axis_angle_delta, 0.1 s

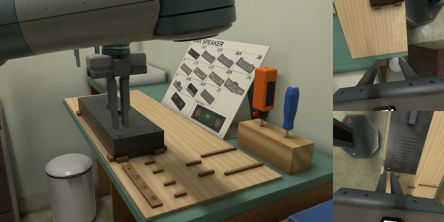R 405 -231 908, 0 0 -100, 99 -14 0, 13. L 575 412 951, 0 -1 -100, -99 14 0, 70. Base. Camera 97 -878 1167, 54 78 -31, 82 -57 -1

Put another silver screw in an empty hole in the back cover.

right position: -1.2 -6.3 0.1; rotation: -0.40 0.82 -0.40 0.3
left position: 0.0 0.0 0.0; rotation: 0.98 -0.20 -0.02 0.1
